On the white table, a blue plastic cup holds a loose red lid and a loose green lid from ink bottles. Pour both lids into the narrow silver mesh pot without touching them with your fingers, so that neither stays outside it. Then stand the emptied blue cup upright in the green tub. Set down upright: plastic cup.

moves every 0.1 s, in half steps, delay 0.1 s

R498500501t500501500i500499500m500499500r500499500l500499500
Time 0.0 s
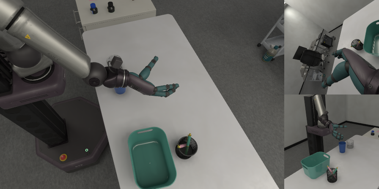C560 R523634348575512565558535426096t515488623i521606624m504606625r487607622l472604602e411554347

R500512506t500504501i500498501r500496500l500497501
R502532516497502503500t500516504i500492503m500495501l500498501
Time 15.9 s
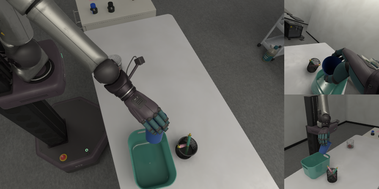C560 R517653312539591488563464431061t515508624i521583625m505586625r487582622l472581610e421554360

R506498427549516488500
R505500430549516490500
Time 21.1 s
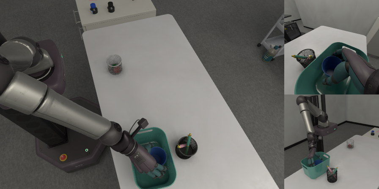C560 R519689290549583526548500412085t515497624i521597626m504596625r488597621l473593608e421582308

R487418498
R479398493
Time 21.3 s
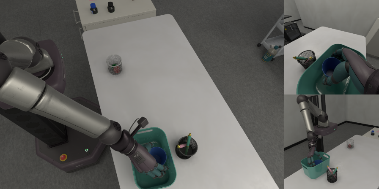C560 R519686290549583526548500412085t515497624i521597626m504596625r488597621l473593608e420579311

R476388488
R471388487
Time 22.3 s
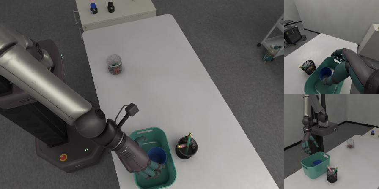C560 R512657286549583526548500412085t515497624i521597626m504596625r488597621l473593608e410561330

hold
hold
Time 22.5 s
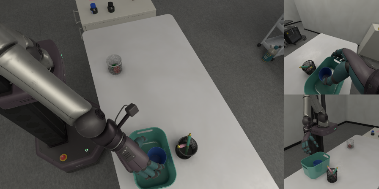C560 R512657286549583526548500412085t515497624i521597626m504596625r488597621l473593608e410561330

hold
hold
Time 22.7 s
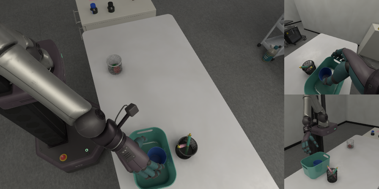C560 R512657286549583526548500412085t515497624i521597626m504596625r488597621l473593608e410561329

hold
hold
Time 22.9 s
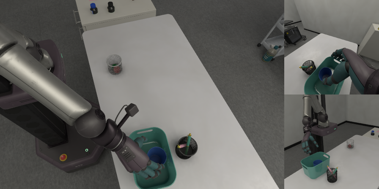C560 R512657286549583526548500412085t515497624i521597626m504596625r488597621l473593608e410561329

hold
hold
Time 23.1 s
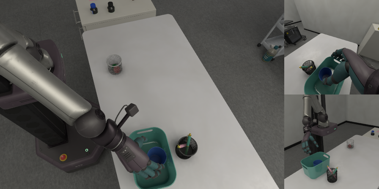C560 R512657286549583526548500412085t515497624i521597626m504596625r488597621l473593608e410561329

done
